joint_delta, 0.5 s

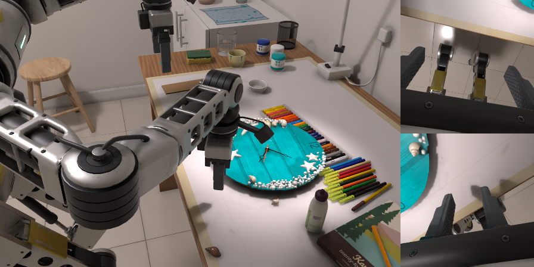R joints 81 52 -84 98 -96 89 -110, 463 -248 81, 0 0 -100, -41 -91 -1, 36. L joints 100 21 -79 98 102 -103 79, 402 38 238, 0 0 -100, 0 -100 0, 110. Torso joints 320. Camera 281 -778 589, 21 79 -58, 96 -26 -1

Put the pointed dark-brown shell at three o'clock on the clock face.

R467680513550508474495504
